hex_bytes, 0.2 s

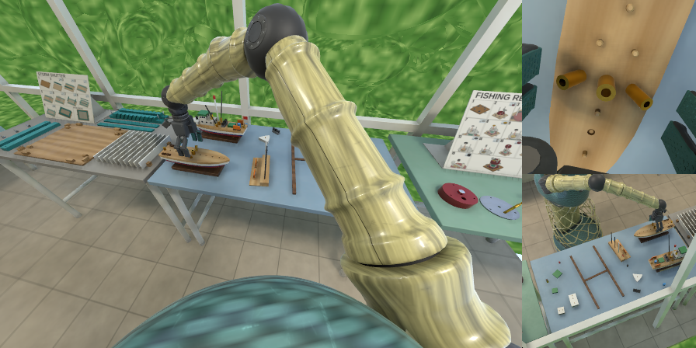R -323 487 662, 0 100 0, 23 0 97, 110. Base. Camera 1408, 0 71 71, 100 0 0

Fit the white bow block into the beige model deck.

6708A47097F6806863586800800800
